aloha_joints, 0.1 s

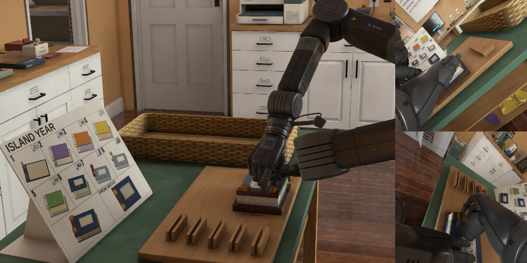R joints 116 33 -138 110 100 -14 -1, 439 -84 71, 0 0 -100, 41 91 0, 10, tips 17 29 106, 18 64 108, 6 44 65, -10 40 58, -21 40 53. L joints 76 -7 -110 101 -164 85 -77, 377 -179 22, 27 -10 -96, -90 32 -29, 30, tips 55 -104 75, 27 -144 97, 4 -153 102, -17 -145 97, -40 -123 85. Torso joints 278. Base. Camera 390 1337 667, 15 -94 -29, -99 -15 -3
[1.328, -0.119, -1.919, 1.762, -2.868, 1.478, -1.346, 0.31, 0.055, -0.104, 0.075, 0.027, -0.144, 0.097, 0.004, -0.153, 0.102, -0.017, -0.145, 0.097, -0.040, -0.123, 0.085, 2.025, 0.577, -2.416, 1.915, 1.741, -0.251, -0.022, 0.10, 0.017, 0.029, 0.106, 0.018, 0.064, 0.108, 0.006, 0.044, 0.065, -0.010, 0.040, 0.058, -0.021, 0.040, 0.053, 0.278, 0.000, 0.000, 0.000]

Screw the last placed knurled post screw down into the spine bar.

[1.328, -0.118, -1.915, 1.758, -2.855, 1.471, -1.353, 0.28, 0.056, -0.104, 0.075, 0.027, -0.144, 0.097, 0.004, -0.148, 0.108, -0.017, -0.145, 0.097, -0.040, -0.123, 0.085, 2.084, 0.522, -2.500, 1.954, 1.367, -0.192, 0.495, 0.00, 0.018, 0.040, 0.102, 0.020, 0.051, 0.102, 0.006, 0.044, 0.063, -0.010, 0.041, 0.057, -0.021, 0.041, 0.052, 0.278, 0.000, 0.000, 0.000]
